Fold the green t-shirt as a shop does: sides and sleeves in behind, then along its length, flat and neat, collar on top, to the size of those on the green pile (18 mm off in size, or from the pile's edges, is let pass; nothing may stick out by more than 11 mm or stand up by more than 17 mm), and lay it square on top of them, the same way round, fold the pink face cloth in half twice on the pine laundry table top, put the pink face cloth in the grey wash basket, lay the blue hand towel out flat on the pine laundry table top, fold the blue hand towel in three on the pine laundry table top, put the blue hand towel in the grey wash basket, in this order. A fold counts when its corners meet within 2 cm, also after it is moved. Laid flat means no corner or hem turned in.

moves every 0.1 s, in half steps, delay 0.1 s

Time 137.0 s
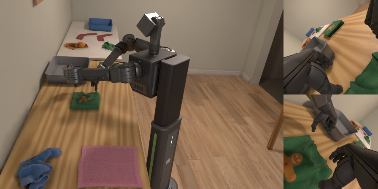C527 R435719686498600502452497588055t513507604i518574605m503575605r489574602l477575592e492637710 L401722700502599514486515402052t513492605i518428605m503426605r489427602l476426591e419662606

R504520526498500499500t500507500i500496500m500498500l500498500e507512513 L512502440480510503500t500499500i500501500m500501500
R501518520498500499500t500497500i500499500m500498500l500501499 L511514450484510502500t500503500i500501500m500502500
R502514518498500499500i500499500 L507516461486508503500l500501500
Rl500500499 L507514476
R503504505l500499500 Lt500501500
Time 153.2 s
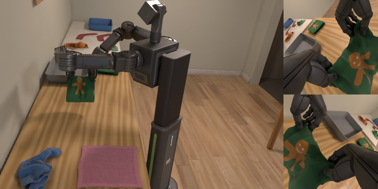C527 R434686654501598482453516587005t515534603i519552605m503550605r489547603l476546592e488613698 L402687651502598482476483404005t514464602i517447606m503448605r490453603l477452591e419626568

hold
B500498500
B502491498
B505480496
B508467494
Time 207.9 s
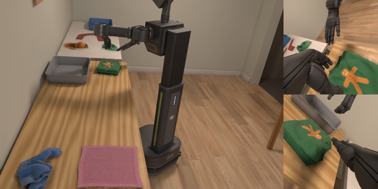C527 R484709862493600499401493488025t547587563i522620582m504629586r486621582l467603572e579647885 L442688827499599486464487408055t513494605i518427605m504427605r489427602l477428592e436628739

hold
Rl500501498
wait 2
R502500500l500501499
R495504497500500502500l500501499 L502498500
R486510493499500506500
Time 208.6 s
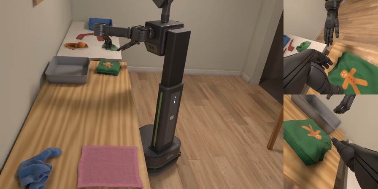C527 R483709862493600499401493488025t547587563i522620582m504629586r486621582l467603572e579647885 L443689827499599486464487408055t513494605i518427605m504427605r489427602l477428592e436628739

R474514488500500510500l499501498
R468518485499498513500
R463522484499498515500
R460524481498498517500l500501499
R458528479498498517500l500501499
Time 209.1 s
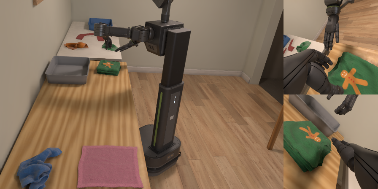C527 R477712860486599498402486487025t547587563i522620582m504629586r486621582l466603572e575651883 L443688827499599486464487408055t513494605i518427605m504427605r489427602l477428592e436628739

R453530476498498519500
R449532475499498521500l500501498
R446536472499498521500
R443538468497498521500
R440538463497498523500l500501499
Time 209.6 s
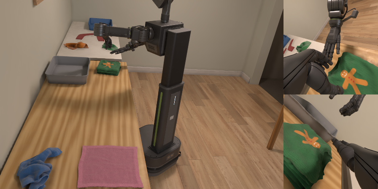C527 R465720855472596496405472486025t547587563i522620582m504629586r486621582l467603572e569661878 L443688827499599486464487408055t513494605i518427605m504427605r489427602l477428592e436628739

R439538461498498525500l500501499
R439538459497498523500
R444538464497500521500l500501498
R452538470498500517500
R460542481
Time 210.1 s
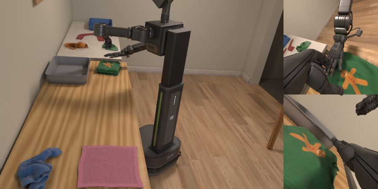C527 R451728846457590493411456485025t547587563i522620582m504629586r486621582l467604571e559673866 L443688827499599486464487408055t513494605i518427605m504427605r489427602l477428592e436628739

R469544491499500506500l500501499
R477546497l499501499
R484544502
R490542502l499501498
R496540501l500501499
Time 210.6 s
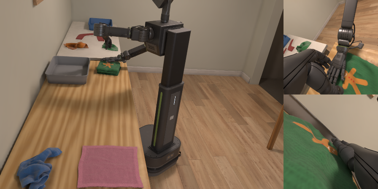C527 R443739844452587492414451485025t547587563i522620582m504629586r486621582l466604571e549676856 L443689827499599486464487408055t513494605i518427605m504427605r489427602l477428592e436628739

R502532500
R504518499
Rt499500500
Rr499500500
hold
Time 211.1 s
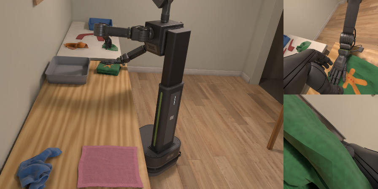C527 R442745844452587492414451485025t546587563i522620581m504629586r486621582l466604570e544676851 L443688826499599486464487408055t513494605i518427605m504427605r489427602l477428592e436628739

hold
Rt501500500
R504504499
R504510499
R504512499
R504512499
R504512499t501500500
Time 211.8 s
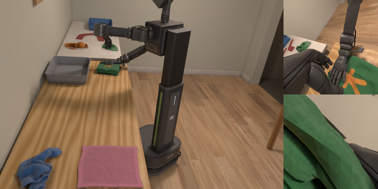C527 R442746844452587492414451485025t547588562i522620581m504629586r485622582l466604570e543676850 L443688826499599486464487408055t513494605i518427605m504427605r489427602l477428592e436628739

R504512499
R504512499t502499501
R504512501t501499501
R504514501i500500501
R504514499
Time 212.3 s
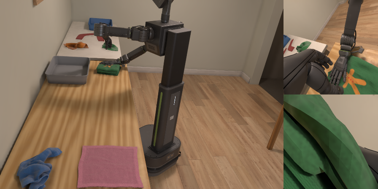C527 R442747844452587492414451486025t547588561i522621581m504629585r485622581l466604570e542676848 L443688826499599486464487408055t513494605i518427605m504427605r489427602l477428592e436628739

R504514499t500499502m501499501
R504514499
R504516499r500499502
Rt502498502m500498501
hold
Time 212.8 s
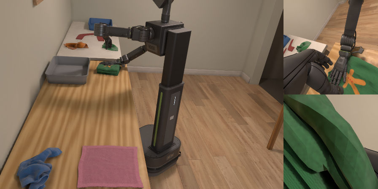C527 R442748844452587492414452486025t546588561i522622580m504629585r485623581l466605570e541676846 L443688826499599486464487408055t513494605i518427605m504427605r489427602l477428592e436628739

R504516501t502497503r500499501
Rt501498503i501498501m500499502
Rm500498503
R506516499t500498503r499500499
Rm500499502
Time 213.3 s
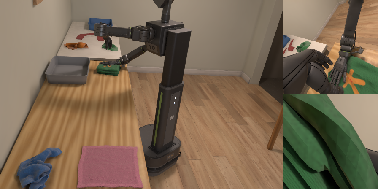C527 R442748844452588491414452486025t547587562i523621580m504629585r485622582l466605570e540676846 L443688826499599486464487408055t513494605i518427605m504427605r489427602l477428592e436628740

Ri500499502
Ri500498502m500499501
Ri499498502
Ri499498502r499500498
Rr499500498
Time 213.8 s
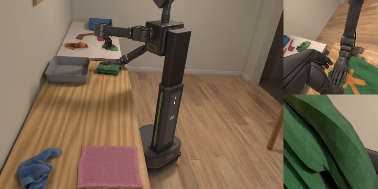C527 R442748844452588491414452486025t547587562i523620581m504629586r485622582l466605570e540676846 L443688826499599486464487408055t513494605i518427605m504427605r489427602l477428592e436628740

Rt501498503i500498503r500500497
Rr500501496
Rr500501496
Rt500498503r500499499
Rr500501498
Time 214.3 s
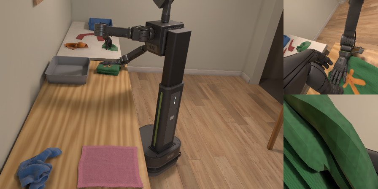C527 R442748844453588491414452486025t547587562i523621581m504629585r485623578l466605570e540676846 L443688826499599486464487408055t513494605i518427605m504427605r489427602l477428592e436628740

Rr500499503
Rr500499504l500499500
Rm499499502
Rl500498501
Rr500498502
Rr500498502l500499502
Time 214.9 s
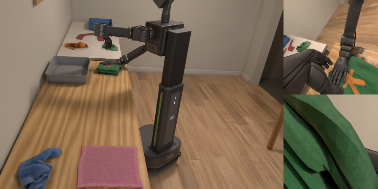C527 R442748844453588491414452486025t547587562i523620581m503630585r485623581l466604570e540676846 L443688826499599486464487408055t513494605i518427605m504427605r489427602l477428592e436628740

R506508499m500499501l500500501
R506490499r500499502
R506470499
R506454499m500498501r501499502
R508444498
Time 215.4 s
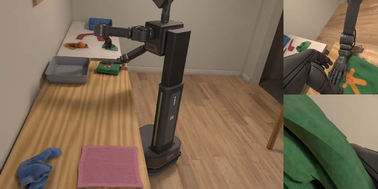C527 R442745844453588492413452486025t547586564i522619583m503629586r485621582l466603572e543676850 L443689827500599486464487408055t513494605i518427605m504427605r489427602l477428592e436628739

R512440499i500501499m500500499r500500499
R523440503501500498500t500501498
R542444511503500493500t500502498m500501500
R560448521504500489500i500501499r500501499
R581452530502500483500t500501499m500501500
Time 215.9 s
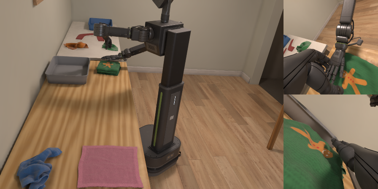C527 R447733846455589493412455485025t547587563i523620582m503629586r485621582l466603572e553675861 L443688826500599486464487408055t513494605i518427605m504427605r489427602l477428592e436628739

R593454536503502479500
R597454537503502477500
R593454536503502477500m500501499
R584454534503502477500t501500500
R573456532503504479500
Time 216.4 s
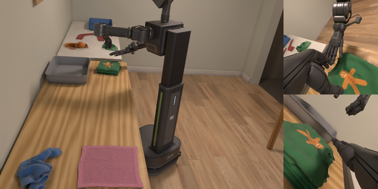C527 R467722854469595497406469486026t547587563i523621581m503630585r485622582l466603572e570667875 L443688827500599486464487408055t513494605i518427605m504427605r489427602l477428592e436628739

R567460529503504479500
R560462527501506479500t498501500
R553466524502506481500t497501500
R548470521500506484500
R544474520500506484500t499500500
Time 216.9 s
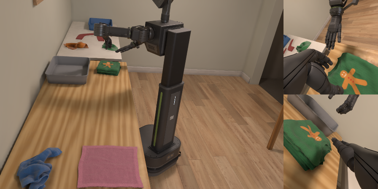C527 R481714860484599500402484489025t546588563i523621581m503630584r485622582l466603572e580655883 L443688827500599486464487408055t513494605i518427605m504427605r489427602l477428592e436628739

R535478516501504487500t501500500
R521486509500502492500
hold
hold
hold
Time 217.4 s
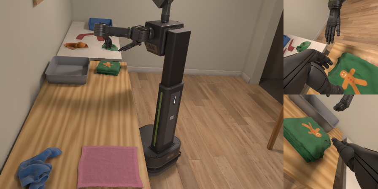C527 R487710863491600500401491492026t547587563i523621581m503630584r485622582l466603572e584650885 L443688827499599486464487408055t513494605i518427605m504427605r489427602l477428592e436628739

L530498495e500492502
L556498493e500486502
L576498492
L576498492
L552498494
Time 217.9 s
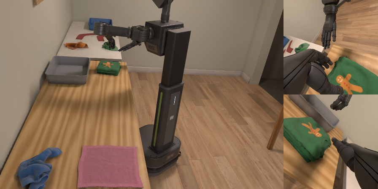C527 R487711863491600500401491492026t547587563i523621581m503630584r485622582l466603572e583650885 L453688826499599486464487408055t513494605i518427605m504427605r489427602l477428592e436626739

L526500496
hold
hold
hold
hold
hold
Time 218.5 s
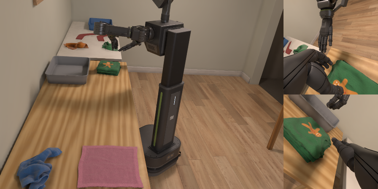C527 R487711863491600500401491492026t547587563i523621581m503630584r485622582l466603572e583650885 L457689825499599486464487408055t513494605i518427605m504427605r489427602l477428592e436625739

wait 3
Rt503498501i500499502
Rt515486508i498492508m500497503r500498502
Rt518462524i497485514m500486513r501491509l502498503
Rt502438536i496473519m500473518r503480516l504495507
Rt467424535i497479514m500468515r504475516l507489511
Rt450435519m500474508r503482510l508488511
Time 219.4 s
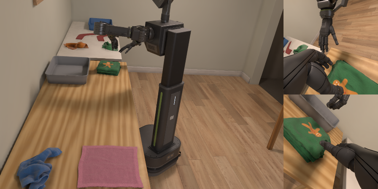C527 R487711863491600500401491492044t564555584i520606595m503617597r486613590l468601574e583650885 L457689825499599486464487408055t513494605i518427605m504427605r489427602l477428592e436625739

Rt460461505i499492503m500486503r502487505
Rt479481498m500494501l503495504
Rt493493498i500497501
Rt496497499r500498501 B499501502
B497505509
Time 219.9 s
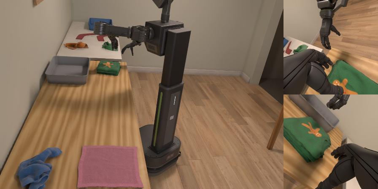C527 R487711863491600500401491492081t515491604i518589604m504590605r490591602l476589585e583650885 L457689825499599486464487408055t513494605i518427605m504427605r489427602l477428592e436625739

B493511519
B489518530
B486524540
B483528548
B479532556
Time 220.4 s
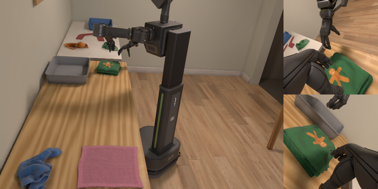C527 R476711849491600499402491483081t512490603i518589604m504590605r490590602l476588586e571650878 L450688808500599486472486405055t513494605i518427605m504427605r489427602l477428592e437625720

B476536563
L503498497 B474540569
B472542574
B470544578
B469545580
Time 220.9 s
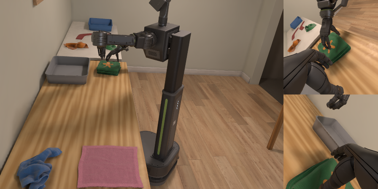C527 R454711801491600497409491460081t512490603i518589604m504590605r490590602l476588586e539650853 L438689756504599486496486401055t513494605i518427605m504427605r489427602l477428592e447625667

B469545580
B470545580
B471544578
B472542575
B473540570
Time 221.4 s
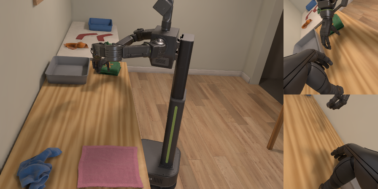C527 R443711737493600495425491435081t512490603i518589604m504590605r490590602l476588586e509650813 L442689689508599488526487404055t513494605i518427605m504427605r489427602l477428592e476625608

B475537565
B478533558
B482528550
B485524541
B489519532
